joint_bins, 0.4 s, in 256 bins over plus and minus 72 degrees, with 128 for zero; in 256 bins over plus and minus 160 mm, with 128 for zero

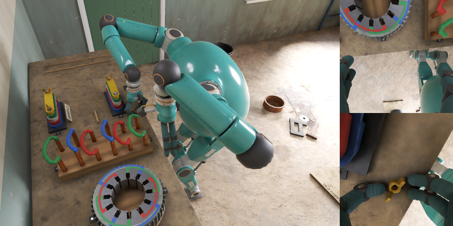R joints 128 47 -100 133 -91 66 78, 322 -48 0, 0 0 -100, -83 -55 0, 32, tips 0 -25 129, 12 24 131, -12 24 131. L joints 127 121 -56 130 -47 113 -41, 269 357 271, 0 0 -100, 0 -100 0, 126, tips 0 75 145, 12 -74 147, -12 -74 147. Torso joints 372. Base. Camera 391 832 846, -20 -69 -70, -97 25 3

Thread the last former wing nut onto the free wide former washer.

128 128 128 128 127 128 128 45 128 131 128 128 124 128 128 124 128 128 128 128 128 128 128 128 255 128 128 128 128 128 128 128 128 128 128 128 128 128
